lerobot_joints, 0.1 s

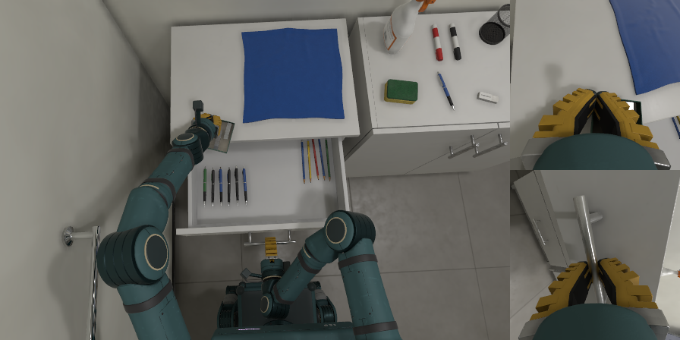R joints 4 98 16 124 10 -111 58, 400 19 45, 91 0 -42, 42 0 91, 9. L joints 8 58 1 80 74 2 73, 769 182 203, 67 -22 -71, -31 -95 1, 0. Torso joints 82. Camera 393 62 1167, 22 0 -98, -5 -100 -1
{"right_j1.pos": 3.5, "right_j2.pos": 98.2, "right_j3.pos": 16.3, "right_j4.pos": 124.3, "right_j5.pos": 9.7, "right_j6.pos": -111.0, "right_j7.pos": 57.9, "right_grip.pos": 10, "left_j1.pos": 7.9, "left_j2.pos": 58.2, "left_j3.pos": 1.4, "left_j4.pos": 79.5, "left_j5.pos": 74.2, "left_j6.pos": 1.8, "left_j7.pos": 73.4, "left_grip.pos": 0, "t1.pos": 82.5}

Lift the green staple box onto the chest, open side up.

{"right_j1.pos": 3.5, "right_j2.pos": 98.3, "right_j3.pos": 16.3, "right_j4.pos": 124.4, "right_j5.pos": 9.7, "right_j6.pos": -110.9, "right_j7.pos": 57.9, "right_grip.pos": 3, "left_j1.pos": -2.0, "left_j2.pos": 63.8, "left_j3.pos": -17.4, "left_j4.pos": 69.2, "left_j5.pos": 71.3, "left_j6.pos": 8.4, "left_j7.pos": 94.8, "left_grip.pos": 0, "t1.pos": 82.2}
